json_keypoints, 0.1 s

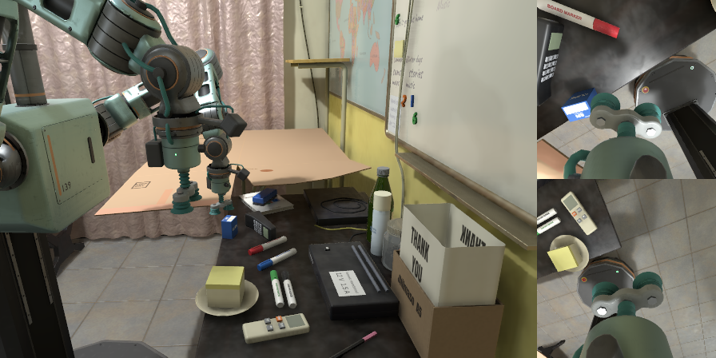R 500 -318 339, 0 0 -100, 0 -100 0, 40. L 441 158 130, 0 -1 -100, -68 -74 1, 40. Camera 672 -828 541, -9 95 -30, 100 8 -3
{"right": {"points": [500.1, -317.9, 459.0, 499.9, -287.9, 339.0, 500.0, -347.9, 339.0]}, "left": {"points": [441.7, 159.6, 249.6, 420.9, 136.1, 130.0, 461.5, 180.3, 129.3]}}

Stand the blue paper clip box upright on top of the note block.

{"right": {"points": [499.7, -318.1, 459.4, 499.7, -288.1, 339.4, 499.7, -348.1, 339.4]}, "left": {"points": [430.4, 207.5, 251.0, 410.0, 184.8, 131.1, 450.1, 229.4, 130.9]}}
